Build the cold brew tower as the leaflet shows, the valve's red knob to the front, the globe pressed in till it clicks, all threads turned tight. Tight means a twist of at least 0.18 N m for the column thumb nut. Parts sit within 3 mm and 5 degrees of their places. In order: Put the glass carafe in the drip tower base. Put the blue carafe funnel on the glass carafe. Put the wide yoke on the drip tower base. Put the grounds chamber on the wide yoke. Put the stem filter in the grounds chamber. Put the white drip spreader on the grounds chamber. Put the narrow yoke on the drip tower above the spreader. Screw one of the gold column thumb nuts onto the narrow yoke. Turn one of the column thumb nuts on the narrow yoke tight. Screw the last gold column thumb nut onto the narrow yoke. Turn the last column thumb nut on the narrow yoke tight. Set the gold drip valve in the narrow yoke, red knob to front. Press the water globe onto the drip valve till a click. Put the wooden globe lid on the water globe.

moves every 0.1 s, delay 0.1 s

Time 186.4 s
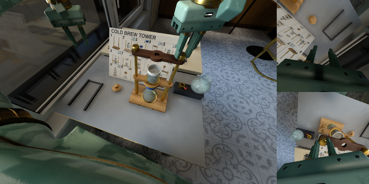C557 R537550319499600500400499502025e589502268 L437564359500600500403500476038e388529309 E522557

R501499499500537499500
R501499499500527499500
R501499499500519500500
R501499499500511500500
R501499500500505500500
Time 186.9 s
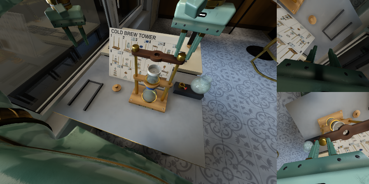C557 R537550319499600500410499544026e589502268 L437564359500600500403500476038e388529309 E522557

hold
hold
R501499500500501500513
hold
hold
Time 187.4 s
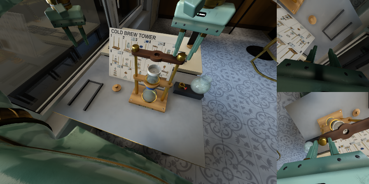C557 R537550319499600500411499545038e589502268 L436564359500600500403500476038e388529309 E522557

hold
hold
hold
R500489499
R500479499
R501477501500502499500
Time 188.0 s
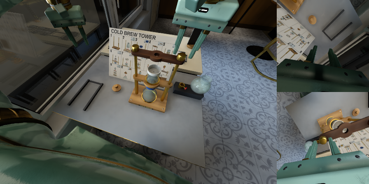C557 R537546319499600500411499546038e588500267 L436564359500600500403500476038e388529309 E522557

R503480503500505499503
R507489506500510500500
R511498509500514500505
R515508512500516500500
R518515514500518500503
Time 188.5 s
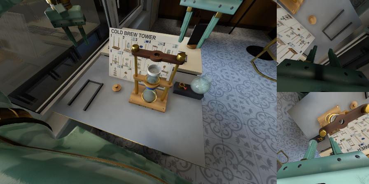C557 R541542323500600500422500562045e586499267 L436564359500600500403500476038e388529309 E522557

R521520516500518499500
R523525517500517499500
R525530517501517499500
R526534517501518500500
R524537515500518500500
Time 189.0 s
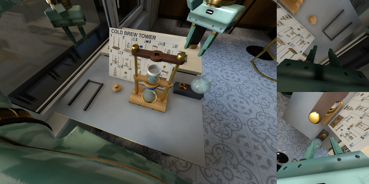C557 R554557333500600500447500585048e591508270 L436564359500600500403500476038e388529309 E522557

R521539512500518499503
R518540509500518499500
R515541507500518500500
R513542505501518500500
R511543504501518500500
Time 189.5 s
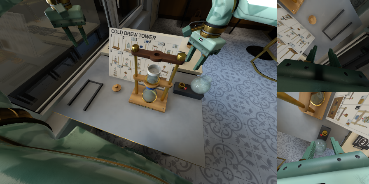C557 R563579338500600500478500598051e595522273 L436564359500600500403500476038e388529309 E522557

R510543503500518500500
R508541502500516500500
R507537502501514499500
R506532501501512499500
R504528500500509500500
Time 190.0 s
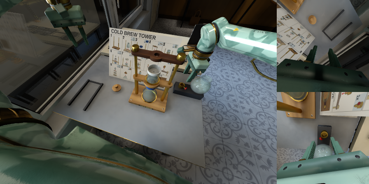C557 R568600340500600500507500600051e597535274 L436564359500600500403500476038e388529309 E522557

R503525500500507500500
R502521501501504500500
R501517500501502500500
R501509499
hold
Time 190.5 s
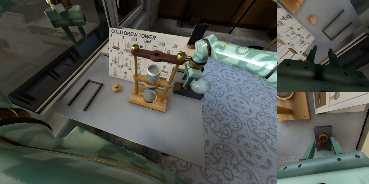C557 R569611340500600500515500599051e597541274 L436564359500600500403500476038e388529309 E522557

R500499500500500500500
hold
hold
R499505501501499500500
R498511503
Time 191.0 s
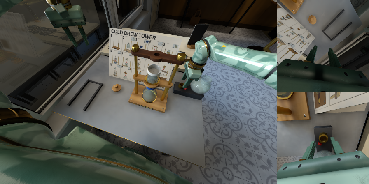C557 R569611341500600500514500599051e596542275 L436564359500600500403500476038e388529309 E522557

R498514502501499500500
R498514500
R500512500
R500510500
R500506499
